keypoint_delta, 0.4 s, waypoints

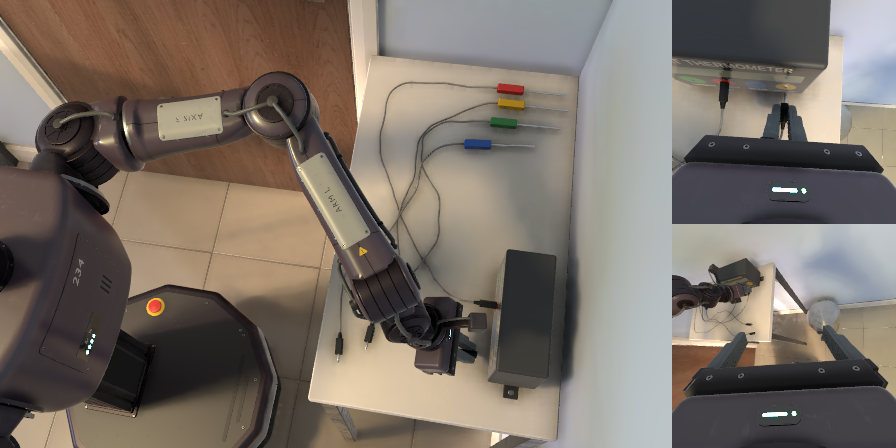R -187 909 -50, 63 73 27, -4 37 -93, 110. L 130 1171 235, 52 85 -10, -18 0 -98, 10. Base. Camera 1220, -7 93 37, 100 7 0

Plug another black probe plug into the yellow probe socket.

R500500500500500499500500499 L505498499502501511499501491 B500500500
